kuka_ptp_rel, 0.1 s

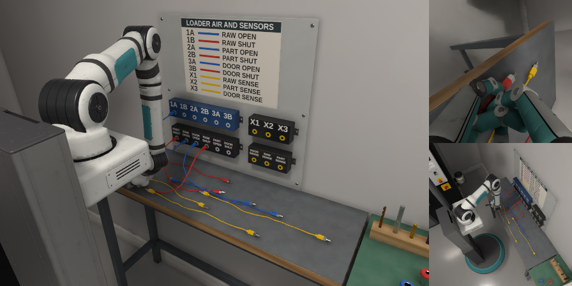R joints -18 72 116 -61 -50 59, 396 290 896, 7 73 -68, 95 17 28, 14, tips 0 -5 143, -14 4 120, 15 22 108, -6 11 149, 20 7 92. Torso joints 933. Base. Camera -322 -642 1646, 73 51 -46, 56 -83 -4

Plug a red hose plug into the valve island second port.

GRIP(0.0)
SET_ring({ring_x 0.9, ring_y -3.1, ring_z -2.2})
